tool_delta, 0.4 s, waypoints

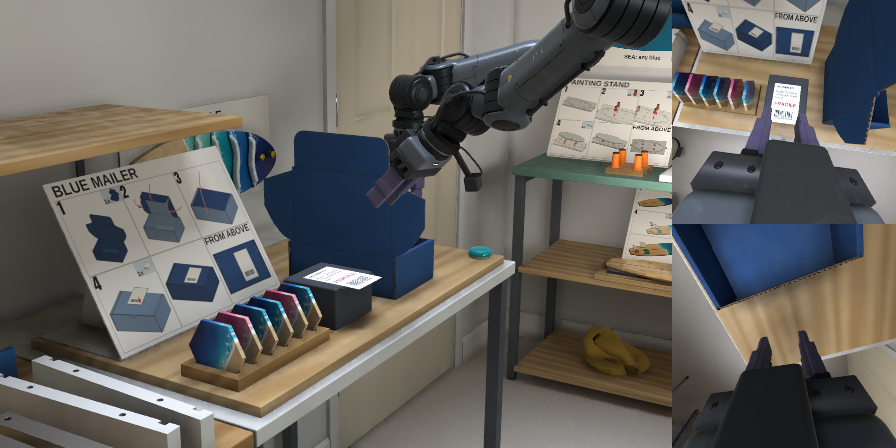R 141 426 1857, -4 100 -5, -76 0 64, 41. L 75 343 1486, -61 73 31, 55 11 83, 35. Base. Camera 589, 0 25 97, 100 1 0

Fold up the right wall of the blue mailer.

R500499501500500500500 L500500499500500500500 B601503560
